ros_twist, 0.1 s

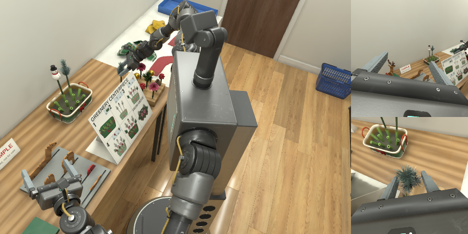R 362 -654 180, 66 8 -74, 11 -99 -1, 60. L 513 245 513, 57 -82 -7, -79 -53 -30, 110. Base. Camera 262 736 1295, -13 -68 -72, -99 5 14

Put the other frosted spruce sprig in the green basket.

right_twist: {linear: {x: 0.006, y: 0.003, z: 0.112}, angular: {x: 0.00, y: 0.00, z: 0.00}}
right_gripper: {position: 0.054}
left_twist: {linear: {x: 0.000, y: 0.000, z: 0.000}, angular: {x: 0.00, y: 0.00, z: 0.00}}
left_gripper: {position: 0.110}
cmd_vel: {linear: {x: 0.000, y: 0.000}, angular: {z: 0.00}}
